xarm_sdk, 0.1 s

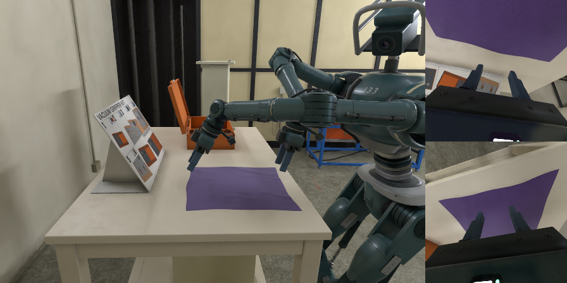R 380 50 83, 25 -1 -97, 2 100 -1, 55. L 686 47 86, 47 -1 -88, 2 100 0, 56. Base. Camera 645 903 441, -3 -95 -31, -100 3 1
right.set_servo_cartesian([379.6, 50.2, 83.1, -179.6, 14.7, 178.7])
right.set_gripper_position(425)
left.set_servo_cartesian([685.6, 46.5, 85.9, -179.9, 28.3, 179.1])
left.set_gripper_position(436)
base.move(0.0, 0.0, 0.0)

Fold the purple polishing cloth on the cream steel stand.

right.set_servo_cartesian([380.4, 50.3, 82.0, -179.7, 14.8, 178.8])
left.set_servo_cartesian([685.5, 46.6, 85.0, -179.9, 28.3, 179.2])
base.move(-0.2, -0.1, 0.0)
